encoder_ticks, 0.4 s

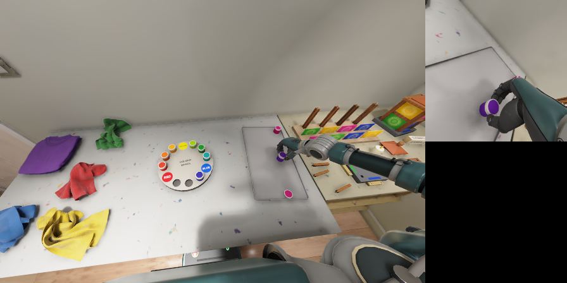R joints 60 84 -92 102 57 -26 27, 469 -406 48, -1 -6 -100, 99 17 -2, 29, tips 15 24 124, 24 69 125, 6 67 125, -10 43 56, -22 42 51. Torso joints 740. Base. Camera 126 -13 654, 61 -6 -79, -11 -99 0
2735,3007,996,3211,2702,1750,2354,29,15,24,124,24,69,125,6,67,125,-10,43,56,-22,42,51,740,0,0,2048

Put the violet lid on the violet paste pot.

2728,3007,991,3199,2726,1778,2337,35,15,21,125,24,72,126,6,71,125,-10,43,56,-21,42,51,740,0,0,2048
